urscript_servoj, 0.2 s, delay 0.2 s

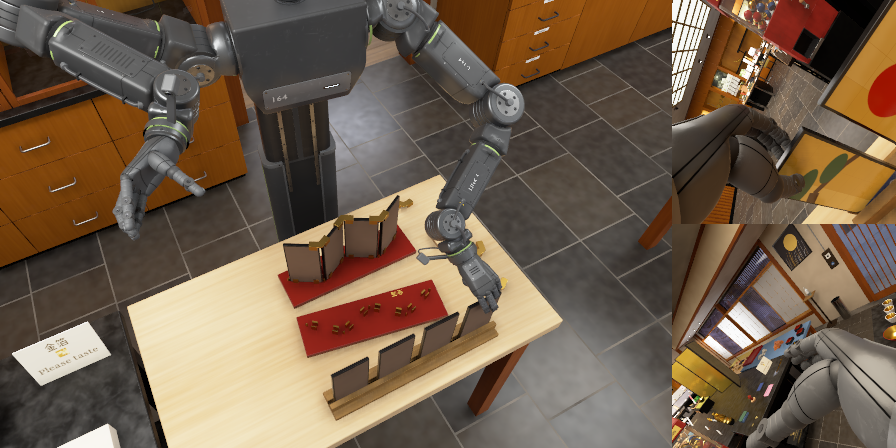R joints -10 127 23 134 -145 70 15, 529 -298 1468, 96 27 -12, 26 -96 -6, 81, tips 13 -10 103, 18 89 104, 3 90 105, -11 90 102, -24 88 86. L joints 46 42 -80 91 -2 -66 74, 573 254 953, 21 33 -92, -97 -7 -24, 24, tips 13 -21 104, 20 -58 105, 5 -57 105, -8 -34 55, -18 -33 50. Torso joints 914. Base. Camera 1019 -194 2011, -58 15 -80, 30 95 -4
servoj([-0.1720, 2.2121, 0.3930, 2.3458, -2.5367, 1.2237, 0.2619]) # right
rq_move(0) # right
set_thumb([0.013, -0.010, 0.103]) # right
set_index([0.018, 0.089, 0.104]) # right
set_middle([0.003, 0.090, 0.105]) # right
set_ring([-0.011, 0.090, 0.102]) # right
set_little([-0.024, 0.088, 0.086]) # right
servoj([0.8006, 0.7402, -1.3898, 1.5877, -0.0293, -1.1521, 1.2962]) # left
rq_move(178) # left
set_thumb([0.013, -0.021, 0.104]) # left
set_index([0.020, -0.058, 0.105]) # left
set_middle([0.005, -0.057, 0.105]) # left
set_ring([-0.008, -0.034, 0.055]) # left
set_little([-0.018, -0.033, 0.050]) # left
set_torso([0.914])
set_base([0.000, 0.000, 0.0000])

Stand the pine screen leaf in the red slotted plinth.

servoj([0.7970, 0.7432, -1.3872, 1.5855, -0.0291, -1.1419, 1.3017]) # left
rq_move(192) # left
set_thumb([0.013, -0.023, 0.104]) # left
set_index([0.020, -0.054, 0.105]) # left
set_middle([0.005, -0.054, 0.105]) # left
set_little([-0.017, -0.033, 0.050]) # left
set_base([0.000, 0.000, 0.0001])
